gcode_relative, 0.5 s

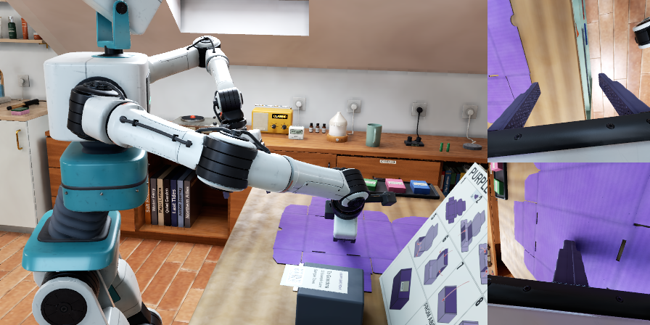R 600 -158 858, 24 67 -70, -23 -66 -71, 0. L 406 77 893, 20 -7 -98, -92 32 -21, 110. Base. Camera 177 -1194 1350, 16 95 -28, 99 -16 2

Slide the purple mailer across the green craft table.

T1 G91 G1 X-36.4 Y51.5 Z-3.6
